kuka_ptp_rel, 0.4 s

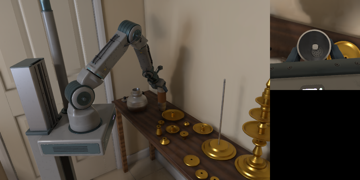R joints -36 47 21 106 52 -15 119, 448 506 161, 38 49 -79, 79 -62 0, 59. Torso joints 567. Base. Camera 416 -881 776, -10 91 -40, 99 8 -8

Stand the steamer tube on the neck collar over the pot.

PTP_REL {A1 -1.12, A2 -1.93, A3 -1.41, A4 0.43, A5 2.04, A6 1.41, A7 -0.88}
GRIP(41.7)
